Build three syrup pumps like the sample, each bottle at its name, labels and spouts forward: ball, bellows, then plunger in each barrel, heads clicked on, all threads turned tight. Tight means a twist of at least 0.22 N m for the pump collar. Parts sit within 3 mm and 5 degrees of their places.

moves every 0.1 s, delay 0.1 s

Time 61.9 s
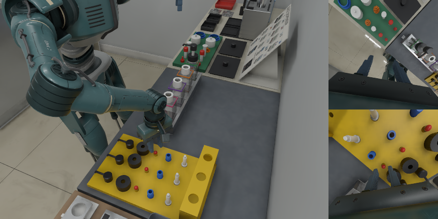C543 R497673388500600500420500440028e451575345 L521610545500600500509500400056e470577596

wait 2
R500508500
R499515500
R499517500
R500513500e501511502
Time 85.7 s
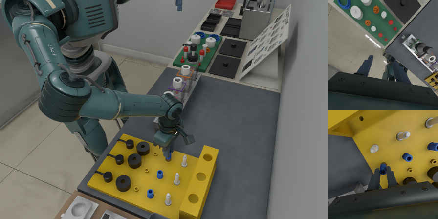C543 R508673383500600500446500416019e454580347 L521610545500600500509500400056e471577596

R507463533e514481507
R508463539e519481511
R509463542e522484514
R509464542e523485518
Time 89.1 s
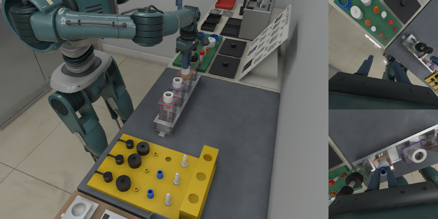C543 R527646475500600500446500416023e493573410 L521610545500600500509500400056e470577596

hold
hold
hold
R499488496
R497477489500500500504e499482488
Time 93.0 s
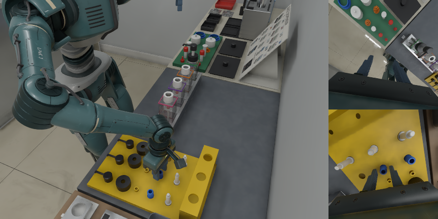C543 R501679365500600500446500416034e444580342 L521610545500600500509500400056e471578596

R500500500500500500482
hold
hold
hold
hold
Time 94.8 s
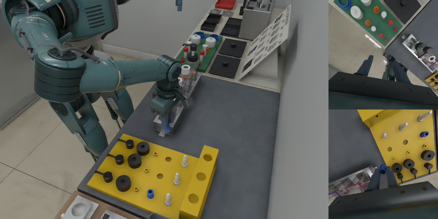C543 R506650395500600500446500416019e457567348 L521610545500600500509500400056e471578596

R510474550e532485528
R511481552
R511489554
R511496556
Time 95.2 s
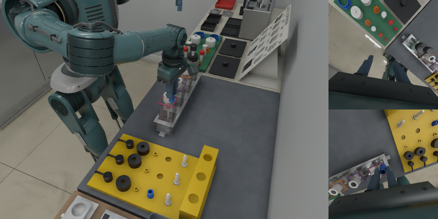C543 R511637420500600500446499416019e471561360 L521610545500600500509500400056e471578596

R511499556
R510500552
R508500541
R505500528
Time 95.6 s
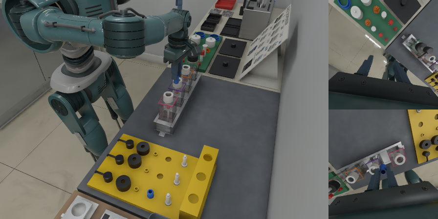C543 R516636444499600500446499416019e484563379 L521610545500600500509500400056e471578596

R503500514
hold
hold
hold
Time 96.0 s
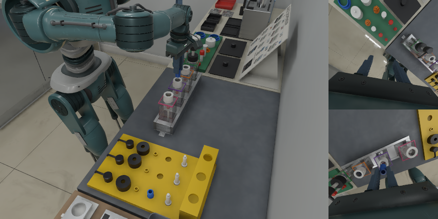C543 R517636452500600500446500416019e487564385 L521610545500600500509500400056e471578596

R500500500
hold
hold
R500505500
R500511500
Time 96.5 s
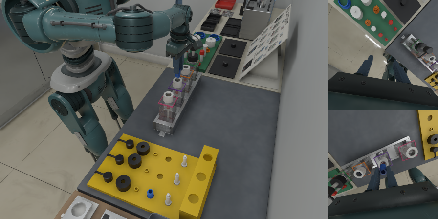C543 R517636452500600500446500416019e487564385 L521610545500600500509500400056e471578596

R500512500
R500511499
R500513499
R500515500
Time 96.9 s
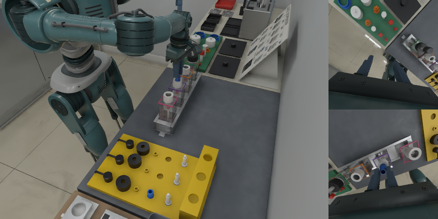C543 R517641452500600500446500416019e487566385 L521610545500600500509500400056e471578596

R500511501
R500506500500500500511
hold
R500501500
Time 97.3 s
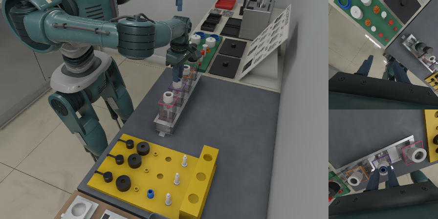C543 R517646452500600500446500416028e488569386 L521610545500600500509500400056e471578596

hold
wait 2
R499487495
R497477488500501500504
R493484469500502499500e486483472
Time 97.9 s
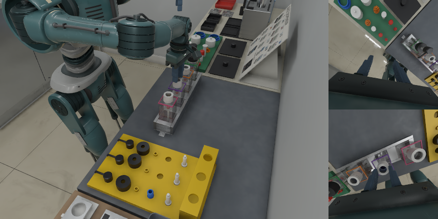C543 R517645452499600500446500416030e487568385 L521610545500600500509500400056e471578596

R489497451500502500500
R487503443500503500500
R486506442500503500500
R486508443500503501500
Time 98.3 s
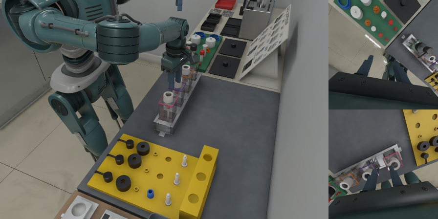C543 R513640432500600500443500418034e478563369 L521610545500600500509500400056e471578596

R487510443500503501500
R487516444499502500500
R487521446499502500500e465506473
R488523447500503500500e467507478
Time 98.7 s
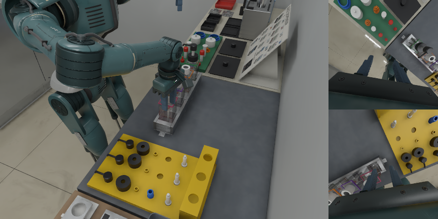C543 R508644410500600501440501420034e462565352 L521610545500600500509500400056e471578596

R488524448500503500500
R487525447499503501500
R487524447499502500500
R488524447500502500500
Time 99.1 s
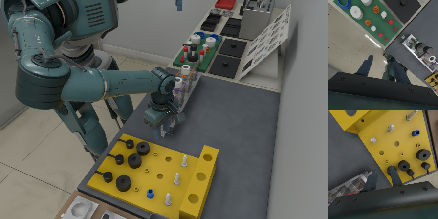C543 R502656384500600500436500423034e447569343 L521610545500600500509500400056e470577596

R488524448500503500500
R488524448500503500500
R488523451500502500500
R491518461499502500500
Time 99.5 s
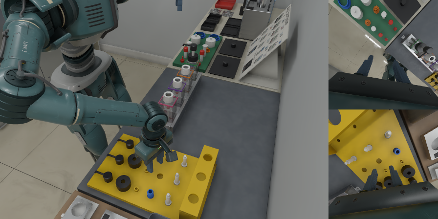C543 R496666360500600501434500425034e435574339 L521610545500600500509500400056e470577596

R494511474e496502499
R497505488e500499500
hold
R500500500
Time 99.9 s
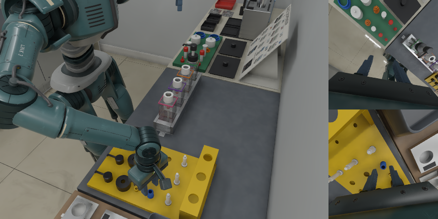C543 R494672348500600500432500426034e431575338 L521610545500600500509500400056e470577596

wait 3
R500500500
hold
hold
R500508500
R501515500
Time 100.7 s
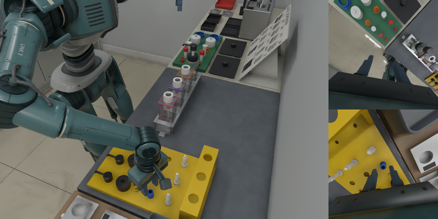C543 R493672348500600500432500426034e431575338 L521610545500600500509500400056e470576596

R501515500
R500512500
R499507500
hold
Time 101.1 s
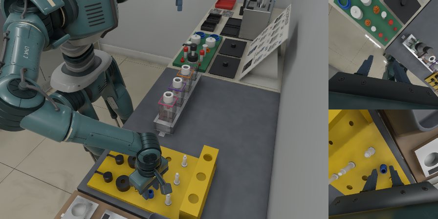C543 R494678348500600500432500426034e434578339 L521610545500600500509500400056e470576596

hold
R500500500500500500482
hold
hold
hold
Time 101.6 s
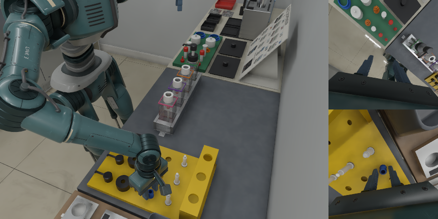C543 R494679348500600500432500426025e434578339 L521610545500600500509500400056e470576596

hold
hold
R501493500500500500495
R501485501
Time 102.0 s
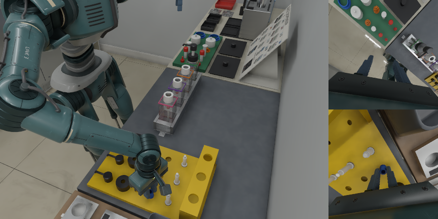C543 R494679348500600500432500426019e434578339 L521610545500600500509500400056e470576596

R501477506
R502471514
R506470531
R508472546
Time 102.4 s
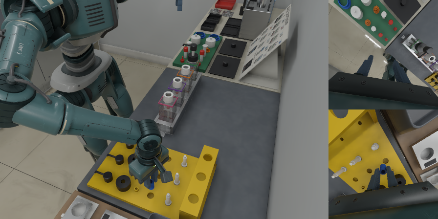C543 R495668353500600500432500427019e431574338 L521610545500600500509500400056e470576596

R510473553e519488504
R510474554e524488506
R510474555e527490509
R510474553e529491511
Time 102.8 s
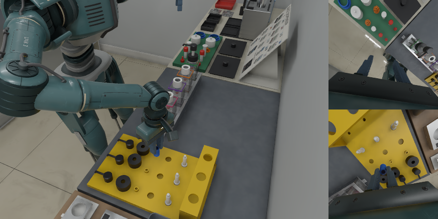C543 R499656376500600499432500426019e439570340 L521610545500600500509500400056e470576596

R510474553e532489514
R510474554e534488517
R510474554e536489521
R510475554e537489526
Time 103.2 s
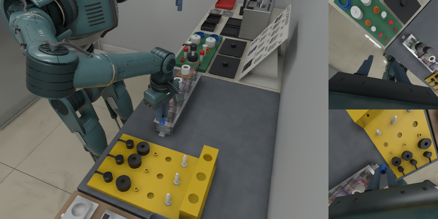C543 R503644400500600499432500426019e453565346 L521610545500600500509500400056e470576596

R510480554e536491528
R509485554e535494531
R508492543
R506498530
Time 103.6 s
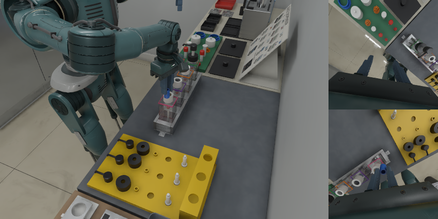C543 R507636423500600499432499426019e469561359 L521610545500600500509500400056e470576596

R503500515
hold
R500500500
hold
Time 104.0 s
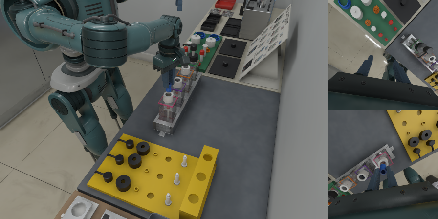C543 R508636429500600500432500427019e474561364 L521610545500600500509500400056e470576596

hold
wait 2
R500506500
R500512500
R500513500
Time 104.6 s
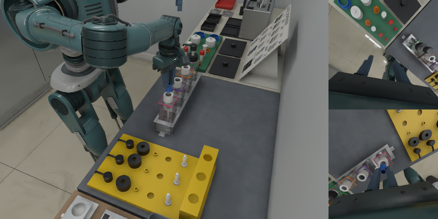C543 R508637429500600500432500426019e475561364 L521610545500600500509500400056e470576596

R500511500500500499500
R500513500
R500515500
R500511500
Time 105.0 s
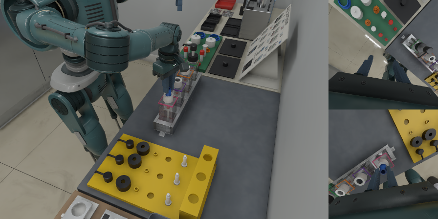C543 R508642429500600500432500427019e475565365 L521610545500600500509500400056e470576596

R500506500500500500511
R500503500
hold
hold
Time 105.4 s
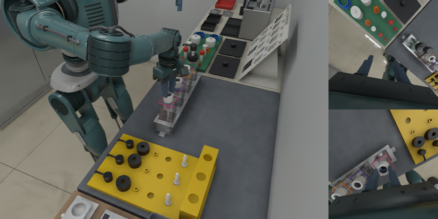C543 R508646429500600500432500427030e476567365 L521610545500600500509500400056e470576596

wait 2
R501488495
R503479487500500500497
R508491470
R512509454
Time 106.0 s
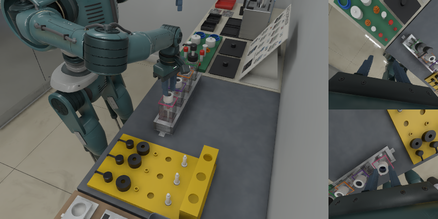C543 R509641427500600500432500427027e474564363 L521610545500600500509500400056e470576596

R514522447
R514527448e482511483
R512529450e485511487
R513529451
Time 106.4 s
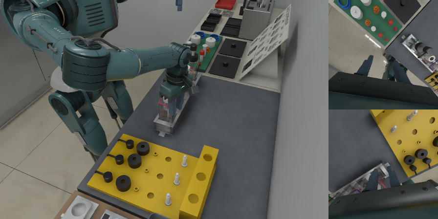C543 R514649405500600500432500427027e465568354 L521610545500600500509500400056e470576596

R513529451
R512527453
R509521464
R506514476
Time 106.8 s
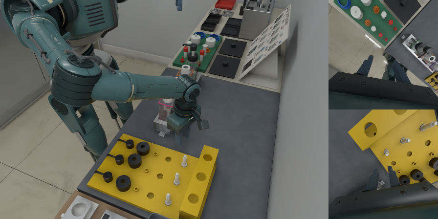C543 R520661384500600500432500426027e460574351 L521610545500600500509500400056e470576596

R503506488
hold
hold
hold
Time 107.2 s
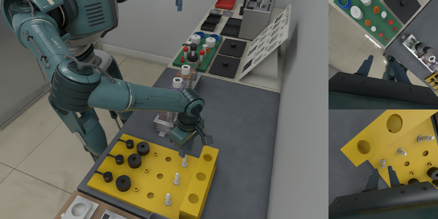C543 R522665377500600500432500426027e459577350 L521610545500600500509500400056e470576596

hold
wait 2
R500508501
R500516501
R500519500
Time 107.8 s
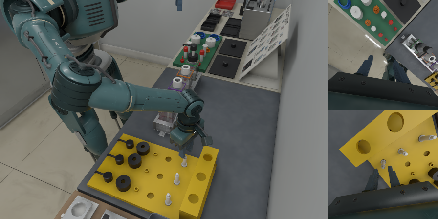C543 R522667377500600500432500426027e460577351 L521610545500600500509500400056e470576596

R500517499
R500515500
R500512500
R500507500
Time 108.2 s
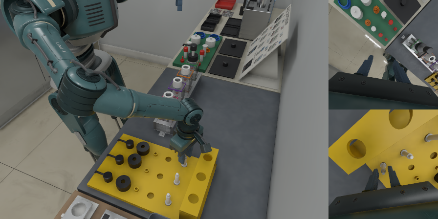C543 R522675377500600500432500426027e461582352 L521610545500600500509500400056e470576596

hold
hold
R500499500500500500483
hold
hold
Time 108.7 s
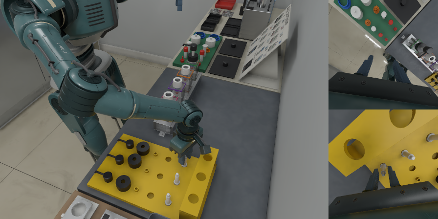C543 R522676377500600500432500426021e461583353 L521610545500600500509500400056e470576596

hold
R500500500500500500496
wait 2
R500494500
R500486501
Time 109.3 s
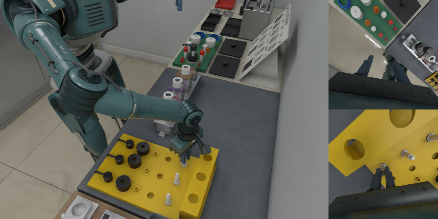C543 R522675377500600500432500426012e461582353 L521610545500600500509500400056e470576596

R501477504
R501473510
R502472526e507484503
R502474542e514484509
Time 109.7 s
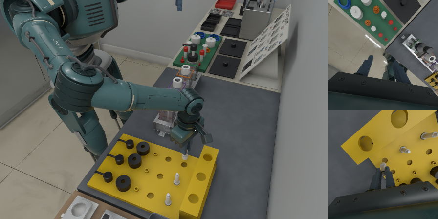C543 R522667379501600500432500426012e460578351 L521610545500600500509500400056e470576596

R503474549e519486514
R503475550
R502475550
R503475550
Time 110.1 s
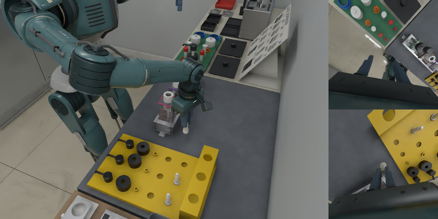C543 R523654402500600499432500426012e468571357 L521610545500600500509500400056e470577596

R503475551
R503476550
R503475550
R503475550
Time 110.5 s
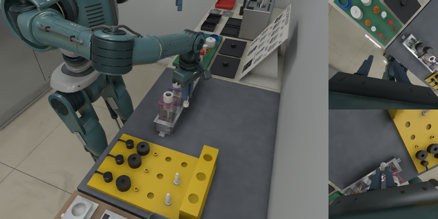C543 R524643424500600499432500426012e477567367 L521610545500600500509500400056e470577596

R503477552e519488534
R503481552e519489539
R503488554
R503495554
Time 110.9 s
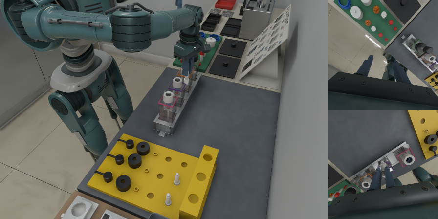C543 R525633447500600499432499427012e486562382 L521610545500600500509500400056e470576596

R503498554
R503499551
R502500539
R501500526
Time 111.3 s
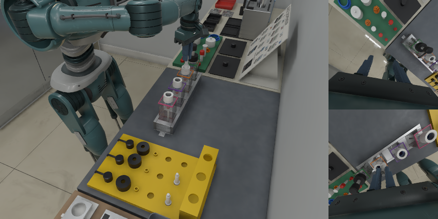C543 R526632470500600499432499426012e492563403 L521610545500600500509500400056e470576596

R501500513
R501500504
hold
hold
hold
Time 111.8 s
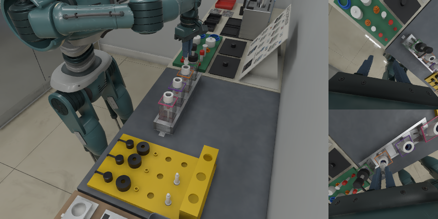C543 R527632475500600500432500426012e492564409 L521610545500600500509500400056e470576596

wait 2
R500506500
R500512500
R500513500
R500511500
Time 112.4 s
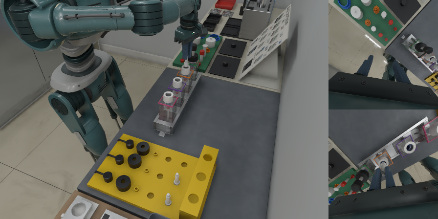C543 R527636475500600500432500426012e493565410 L521610545500600500509500400056e470576596

R500511500
R500511500
R500508500
R500505500500500500514
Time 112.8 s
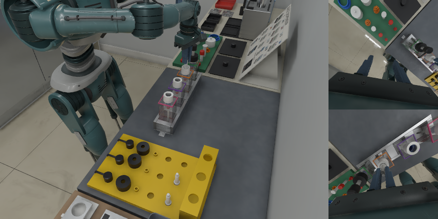C543 R527640475500600500432500426012e493568410 L521610545500600500509500400056e470576596

R500503500
hold
hold
hold
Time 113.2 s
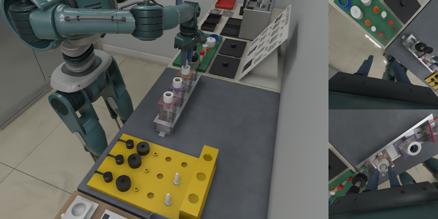C543 R527642475500600500432500426026e493569410 L521610545500600500509500400056e470576596

hold
R500485500
R500472496
R498475481500500500503
R496486463
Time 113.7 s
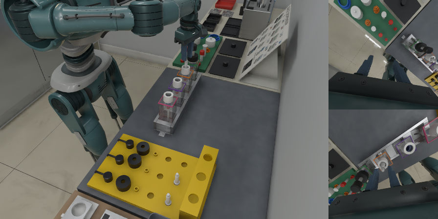C543 R527634474500600500432500426028e493566409 L521610545500600500509500400056e470576596

R495501450
R494514445
R493519444
R493519443
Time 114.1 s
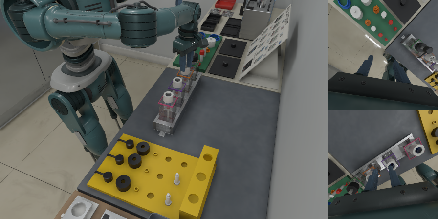C543 R525636452500600500432500426029e489564390 L521610545500600500509500400056e470576596

R494518444
R493518444e478503462
R493518443e476502464
R494518443
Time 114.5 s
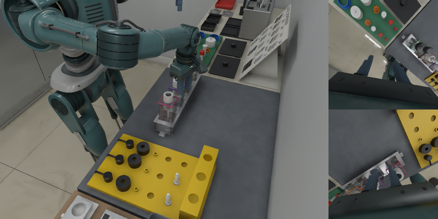C543 R522644426500600500432500426029e480566371 L521611545500600500509500400056e470577596

R494518443
R493518444
R494518443
R494519443
